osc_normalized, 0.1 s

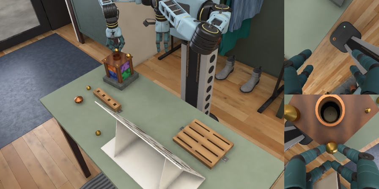R 352 -227 166, -1 -1 -100, 78 -63 0, 18, tips 18 -17 131, 19 17 131, -19 5 127, -19 -6 127. L 252 52 251, 0 0 -100, -78 -63 0, 79, tips 19 48 131, 19 -48 131, -19 -48 131, -19 48 131. Base. Camera 988 817 895, -44 -59 -67, -75 66 -10

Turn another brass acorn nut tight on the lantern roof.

[-0.008, 0.029, 0.000, 0.000, 0.000, -0.351, 0.94, 0.000, 0.000, 0.000, 0.000, 0.000, 0.000, 0.000, 0.000, 0.000, 0.000, 0.000, 0.000, 0.000, 0.000, 0.000, 0.000, 0.000, 0.000, -0.43, 0.000, 0.000, 0.000, 0.000, 0.000, 0.000, 0.000, 0.000, 0.000, 0.000, 0.000, 0.000, 0.000, 0.000, 0.000]
